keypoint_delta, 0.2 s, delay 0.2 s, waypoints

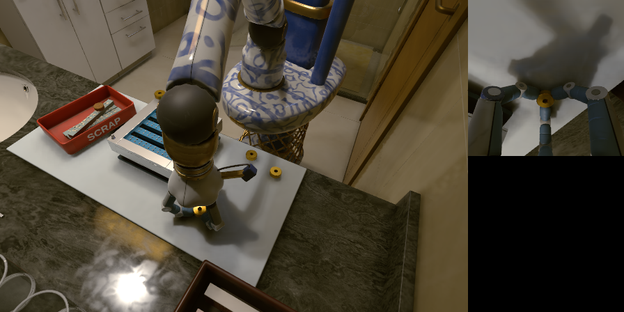R -49 470 245, 0 100 -1, -34 -1 -94, 21, tips 0 -20 132, 16 9 132, -16 8 132. Camera 481, 3 77 64, 100 -4 0

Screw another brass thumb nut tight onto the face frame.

R501460500493500486503500514t500502499i494497496m506497496
